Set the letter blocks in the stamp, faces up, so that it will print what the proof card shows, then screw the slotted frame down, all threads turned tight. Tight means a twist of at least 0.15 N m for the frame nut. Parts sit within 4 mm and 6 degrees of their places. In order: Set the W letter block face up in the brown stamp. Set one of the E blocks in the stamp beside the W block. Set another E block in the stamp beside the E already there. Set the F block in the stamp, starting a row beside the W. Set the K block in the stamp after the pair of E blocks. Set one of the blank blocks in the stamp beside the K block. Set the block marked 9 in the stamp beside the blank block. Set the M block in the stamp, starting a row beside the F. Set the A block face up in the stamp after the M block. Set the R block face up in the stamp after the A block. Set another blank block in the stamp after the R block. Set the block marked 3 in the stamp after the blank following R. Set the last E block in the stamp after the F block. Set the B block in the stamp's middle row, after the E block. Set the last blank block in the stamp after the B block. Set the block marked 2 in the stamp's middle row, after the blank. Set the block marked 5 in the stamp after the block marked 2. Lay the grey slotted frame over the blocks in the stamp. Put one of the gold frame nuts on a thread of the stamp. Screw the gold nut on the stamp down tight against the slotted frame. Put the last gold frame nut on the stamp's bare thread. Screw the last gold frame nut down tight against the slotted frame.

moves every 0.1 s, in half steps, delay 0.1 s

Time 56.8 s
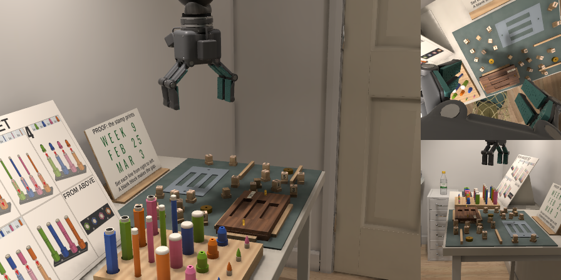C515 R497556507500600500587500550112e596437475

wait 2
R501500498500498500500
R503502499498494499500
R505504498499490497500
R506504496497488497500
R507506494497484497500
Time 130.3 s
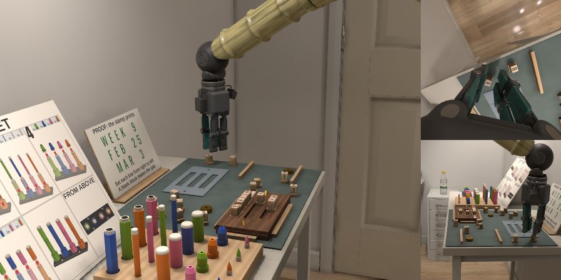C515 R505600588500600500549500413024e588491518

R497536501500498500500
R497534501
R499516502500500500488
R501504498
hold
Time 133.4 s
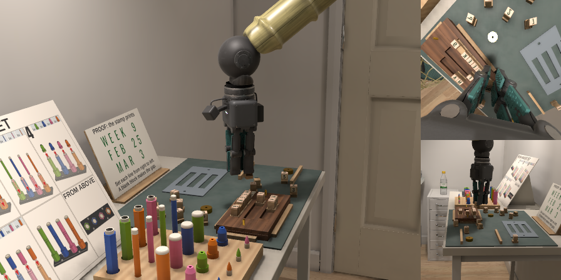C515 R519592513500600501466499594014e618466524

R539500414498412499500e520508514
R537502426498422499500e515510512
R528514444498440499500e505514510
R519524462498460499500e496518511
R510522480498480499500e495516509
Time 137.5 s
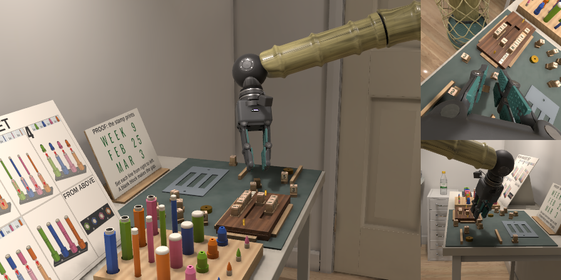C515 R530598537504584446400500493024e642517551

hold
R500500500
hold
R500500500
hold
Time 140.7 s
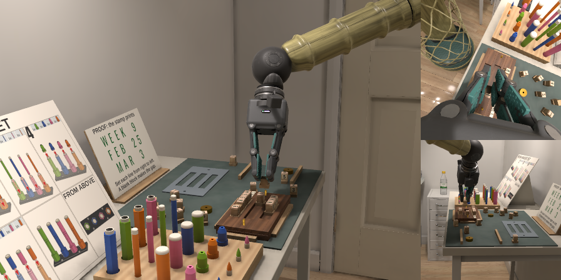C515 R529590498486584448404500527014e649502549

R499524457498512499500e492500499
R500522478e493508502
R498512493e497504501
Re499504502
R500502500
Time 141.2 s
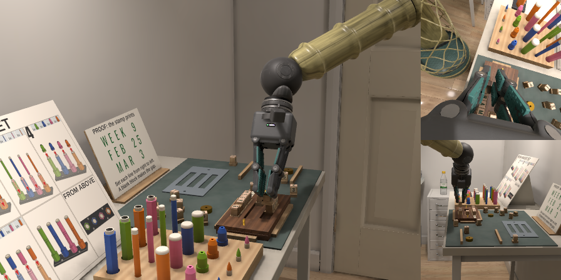C515 R529594487481584449406500535014e647500548

R500502500
hold
hold
R500514500
R500526500
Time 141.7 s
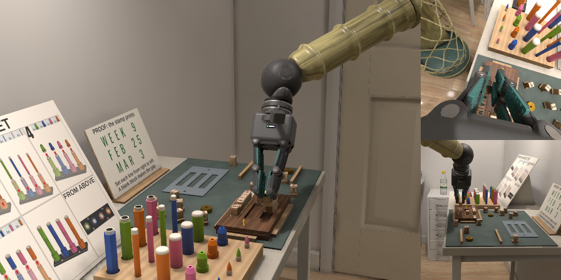C515 R529595487481584449406500535014e647501548

R500528500
R500520500
R502514501
R501510503
R501508503
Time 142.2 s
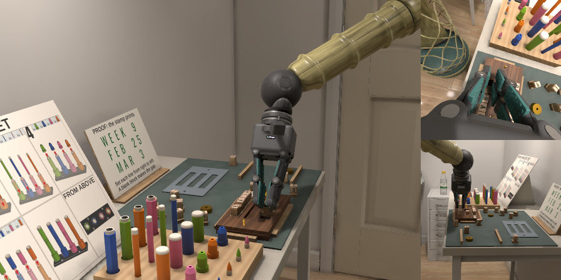C515 R529600487481584449406500535014e645503549

R500506500500502500503
R500502500
hold
hold
hold
hold
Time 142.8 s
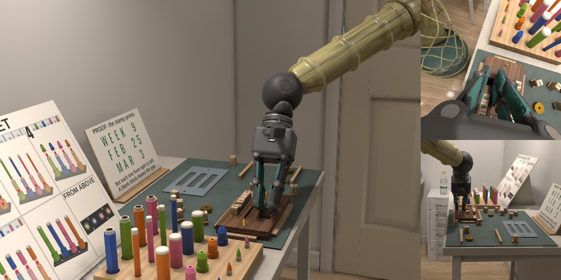C515 R529602488481584449407500536017e645504549

R500476500
R500454500500502500507
R505450510503512499500
R508462523505526498500e532450489
R517480539508544495500e535432481
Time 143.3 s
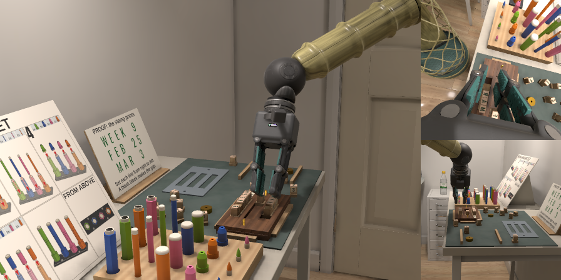C515 R530593490478585452409500542024e648498548

R522494554512560492500
R527500564513570488500
R528502567513574484500
R529502575512578481500
R531502581510582480500
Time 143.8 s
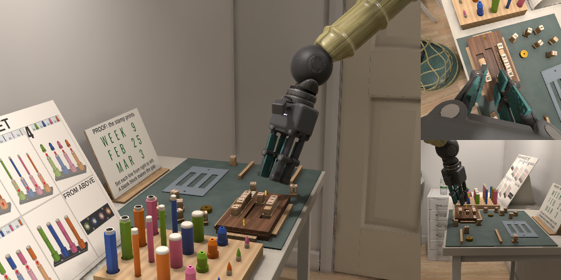C515 R537592506465591479450501587024e652471537

R532502579507578481500e426390397
R529502574505570481500e429422412
R524516559502556484500e430456437
R516534541502538488500e433484461
R509534521501522492500e451498481
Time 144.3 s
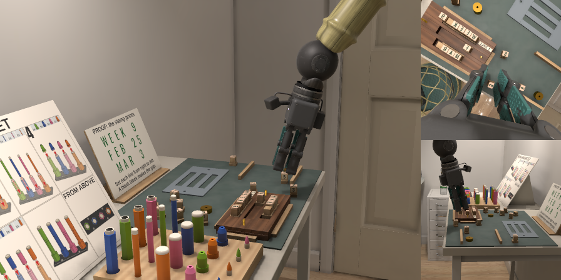C515 R544595525474596502511501599024e636446514

R502518507
R500506500
hold
hold
hold
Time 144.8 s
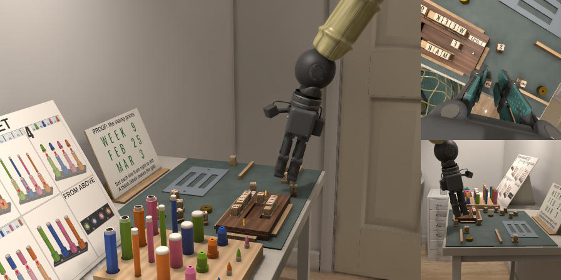C515 R545598526476597504517500598024e629446512

hold
R499522497500498500500
R499542497
R498538499
R498518499500500500488
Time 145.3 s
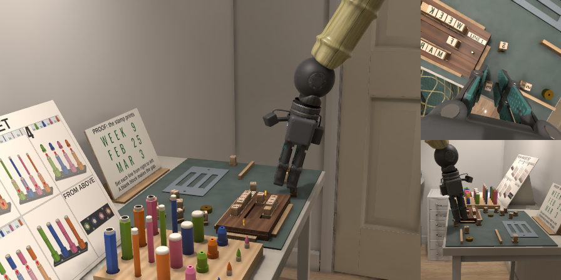C515 R545604526477597504516500599024e625448513

R500504500
R500500500
hold
hold
R500498500
R500492500
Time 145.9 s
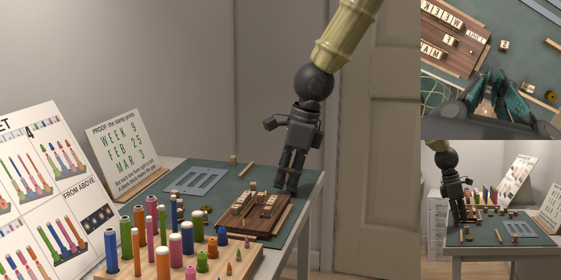C515 R545606526477597504516500599014e623449513

R500476500
R499460497502498501500
R493448484500486500500
R486442469500474500500
R476454450500456500500
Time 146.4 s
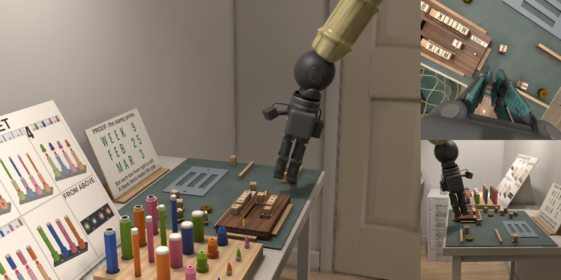C515 R544598525476597503512500599014e630446513

R469474430500438500500e541538550
R463490417498426499500e527558562
R462498410497420501500e507566559
R463500406497416501500e492570553
R464500409499418502500e479570543
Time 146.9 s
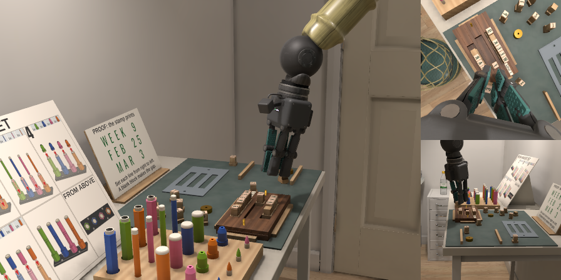C515 R536591506479597489455500589014e637455524

R468500417499424502500e472564534
R472502427498432499500e465556525
R480514445498448499500e463548518
R487526463497464501500e469538514
R495522481499482502500e482524508
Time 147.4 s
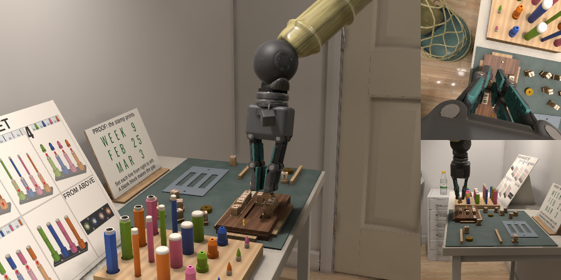C515 R528592485490597478410500543014e629471531

R500512496
hold
hold
R500502500
hold
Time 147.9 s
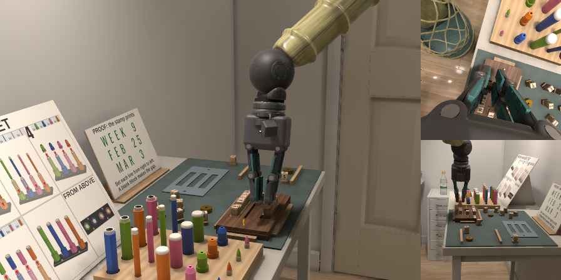C515 R527595483491597477406500535014e626474532

hold
hold
R500514500501500498500
R500526500503500497500
R498526499
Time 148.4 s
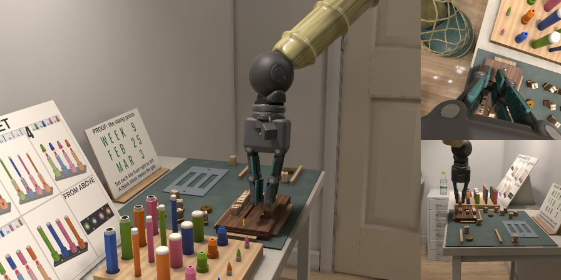C515 R528597483492597478406500535014e625474532

R498514499
R502508501
R502506501
R500508500
R500508500
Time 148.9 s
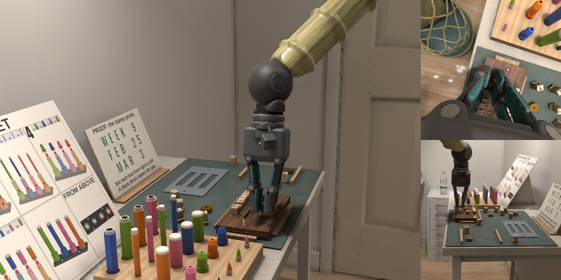C515 R527601483492597479406500535014e623475532

R500506500
R500504500
hold
R501502498
hold
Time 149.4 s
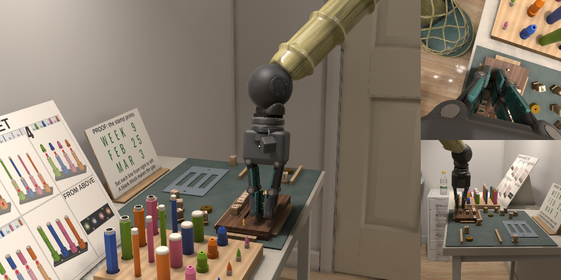C515 R527602483493597479406500535014e622476532

hold
hold
R498500499500500500503
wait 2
R500500500
hold
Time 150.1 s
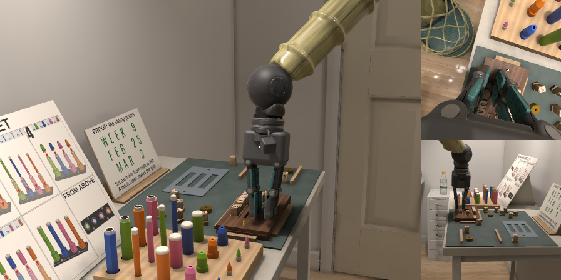C515 R527603483493597479406500535017e622476532

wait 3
R500476500
R497454501500502500507
R483452504497508501500
R462464509492516503500e508508507
R433482517487526506500e493526512
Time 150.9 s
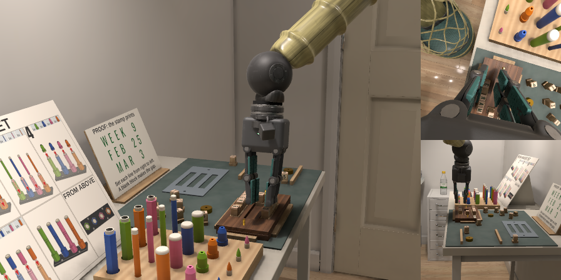C515 R526595483491597478407500538024e624472531

R412494524484536509500e479534511
R395496528482546512500e472536506
R387498531481550516500e469534503
R393498532485548518500e468526499
R406500528487542516500e466516493
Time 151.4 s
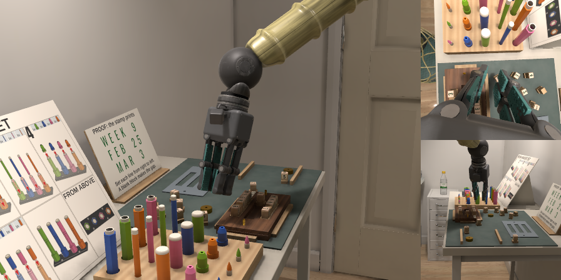C515 R502592490474592470426501568024e619481533

R431518518491532513500e467514491
R453536512496522511500e469516492
R476530508497512507500
R492514503
R501504498
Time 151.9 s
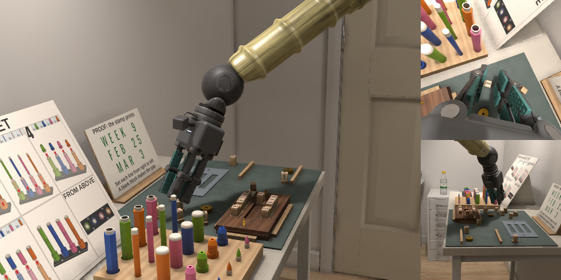C515 R485597495457586472446501584024e611487532

hold
R500502500
hold
hold
hold
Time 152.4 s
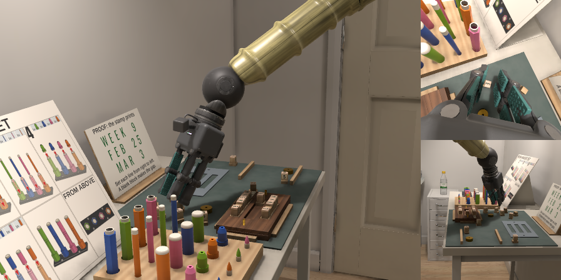C515 R485598495456586472446500584024e611487532

hold
R501500498e507514509
Re515536523
Re521550529
Re523554530
Re521560529
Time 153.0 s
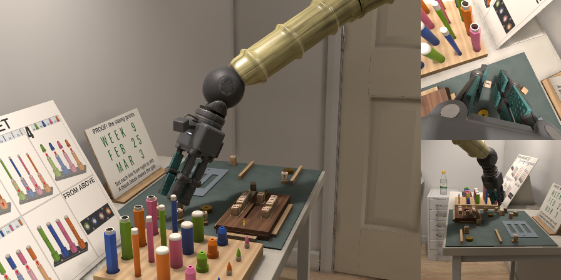C515 R485598495457586472446500584024e613493536

Re521566529
Re520570527
Re519568522
Re518570520
Re516578519
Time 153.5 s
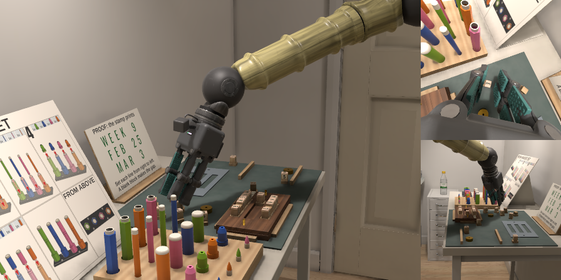C515 R485598495457586472446500584024e619511543

Re513578516
hold
Re506514502
R498498499
hold
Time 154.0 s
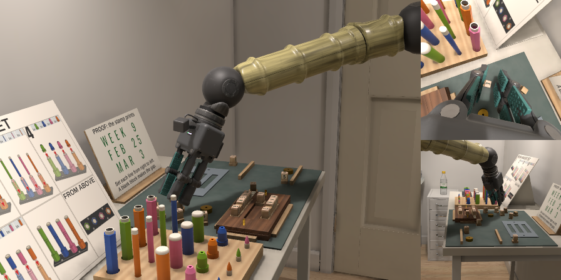C515 R485598495457586472446500584024e622524546

hold
R501522498
R501540498e497522501
R500534500500498500500e499524502
R500516500500498500488e498510499
